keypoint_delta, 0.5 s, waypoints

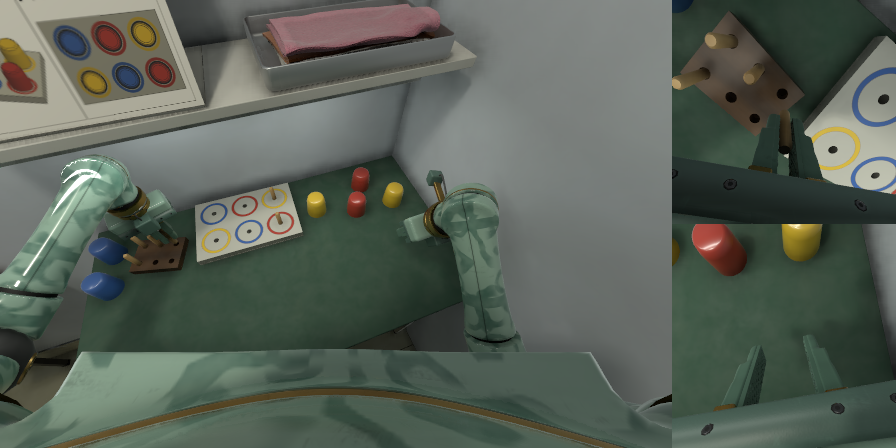R 180 505 300, -14 91 39, 94 0 35, 40. L -417 527 293, 0 100 0, 77 0 64, 11. Base. Head 0 58. Camera 605, 0 85 53, 100 0 0

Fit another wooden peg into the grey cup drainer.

R500500500500500500500500500 L611498599491501495508501509 B500500500
